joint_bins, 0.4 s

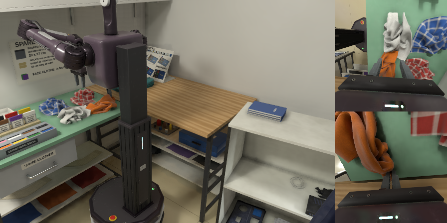R joints 89 42 -121 92 -65 8 55, 426 -238 842, -21 2 -98, 97 -10 -21, 5. L joints 114 21 -110 121 -69 14 104, 358 39 1023, 0 0 -100, 100 8 0, 50. Torso joints 788. Base. Camera -1183 962 1661, 59 -68 -43, -75 -66 2

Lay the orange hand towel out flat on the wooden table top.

140 135 131 144 120 126 135 0 127 128 127 128 129 127 128 116 130 128 128 128
